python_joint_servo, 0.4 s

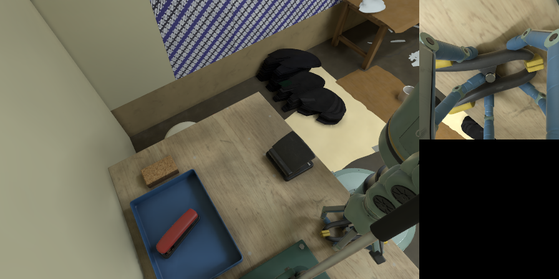R joints -2 20 -18 31 116 7 9, 365 50 14, 0 0 -100, -4 -100 0, 66, tips 0 -35 191, 45 -15 191, 28 39 191, -20 28 191, -9 -3 184. Torso joints 262. Camera 681 66 774, -15 -52 -84, -88 47 -13
arm.servo_j([-0.027, 0.343, -0.318, 0.544, 2.019, 0.115, 0.156])
arm.gripper.move(0.066)
arm.move_thumb(0.000, -0.035, 0.191)
arm.move_index(0.045, -0.015, 0.191)
arm.move_middle(0.028, 0.039, 0.191)
arm.move_ring(-0.020, 0.028, 0.191)
arm.move_little(-0.009, -0.003, 0.184)
torso.move(0.262)

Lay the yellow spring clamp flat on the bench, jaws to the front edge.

arm.servo_j([-0.056, 0.299, -0.239, 0.563, 1.786, 0.099, 0.192])
arm.gripper.move(0.051)
arm.move_thumb(0.000, -0.013, 0.185)
arm.move_index(0.017, -0.005, 0.185)
arm.move_middle(0.010, 0.014, 0.184)
arm.move_ring(-0.001, 0.002, 0.181)
arm.move_little(-0.006, -0.002, 0.183)
